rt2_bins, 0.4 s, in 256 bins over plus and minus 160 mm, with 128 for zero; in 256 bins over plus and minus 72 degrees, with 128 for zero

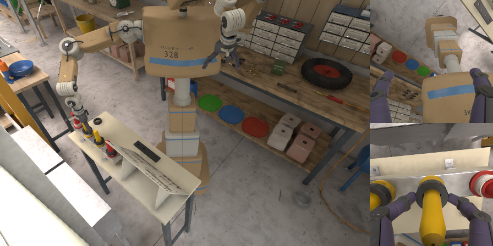R 244 -576 971, 0 0 -100, -77 -64 0, 50, tips 0 -33 146, 0 34 146. L 290 154 1422, -27 0 -96, 0 -100 0, 126, tips 0 75 146, 0 -74 147. Base. Camera 1129 -61 1962, -68 5 -73, 5 100 2

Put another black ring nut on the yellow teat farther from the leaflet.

0 128 128 126 128 128 128 185 128 128 128 128 128 128 128 128 128 128 128 128 0 128 128 128 128 128 128 128 128 128
